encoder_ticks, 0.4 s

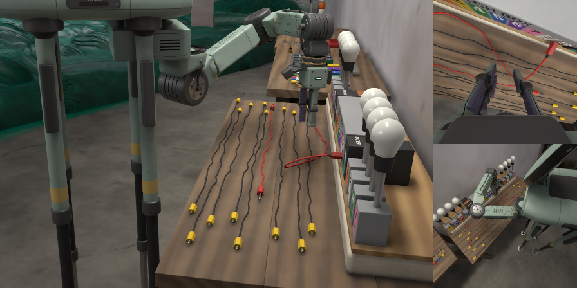R joints -35 111 70 122 -118 -95 -85, 537 -198 152, 0 -2 -100, -11 -99 2, 34. Torso joints 591. Base. Camera -55 -1389 588, 25 90 -37, 97 -26 2
1652,3306,2840,3432,704,972,1077,34,591,0,0,2048

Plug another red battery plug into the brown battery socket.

1478,3271,2836,3440,728,954,1058,34,592,0,0,2048
